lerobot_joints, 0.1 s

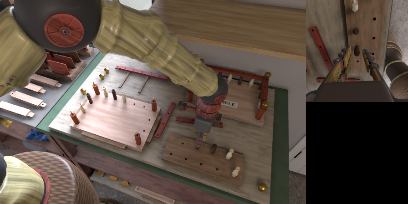R joints 62 26 29 85 0 40 43, 314 -535 912, 0 0 -100, -97 26 0, 32. Torso joints 252. Camera -93 -439 1623, 62 11 -77, 11 -99 -5
{"j1.pos": 62.2, "j2.pos": 25.5, "j3.pos": 29.2, "j4.pos": 84.9, "j5.pos": 0.4, "j6.pos": 40.3, "j7.pos": 42.7, "grip.pos": 24, "t1.pos": 251.8}

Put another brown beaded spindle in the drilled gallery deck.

{"j1.pos": 62.2, "j2.pos": 26.3, "j3.pos": 29.7, "j4.pos": 84.7, "j5.pos": 0.4, "j6.pos": 39.1, "j7.pos": 42.7, "grip.pos": 5, "t1.pos": 251.8}
